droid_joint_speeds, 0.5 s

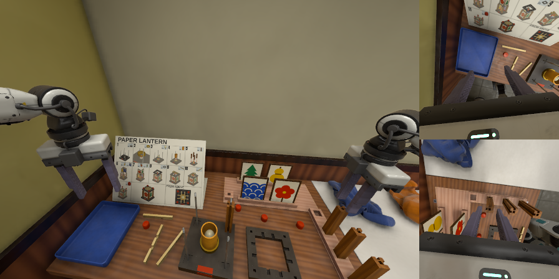R joints 108 96 -101 107 -90 97 -54, 337 -511 976, 0 0 -100, -91 41 0, 38. L joints 119 29 -123 78 -61 80 -141, 540 200 1027, 0 0 -100, 0 -100 0, 80. Torso joints 379. Base. Camera 157 -24 1374, 83 -23 -50, -27 -96 0

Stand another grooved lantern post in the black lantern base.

[-0.16, 0.02, -0.11, 0.02, -0.07, -0.26, -0.04, 0.70, 0.00, 0.00, 0.00, 0.00, 0.00, 0.00, 0.00, 0.38, 0.000, 0.000, 0.000, 0.000]
